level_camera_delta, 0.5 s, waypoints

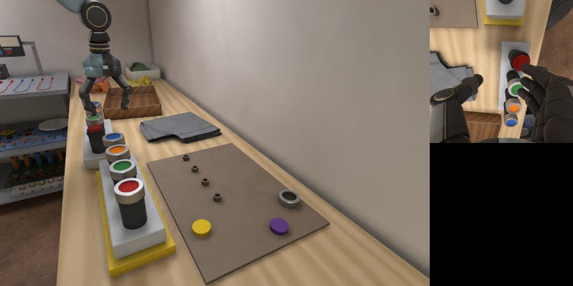R -367 280 806, -4 100 -1, -90 -4 -42, 80, tips 0 -51 175, 30 49 178, 0 52 178, -30 50 178. Camera 1279, 1 46 89, 100 -2 0

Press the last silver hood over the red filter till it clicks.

R691530413499500499499t500500500i500500500m500499500r500500500
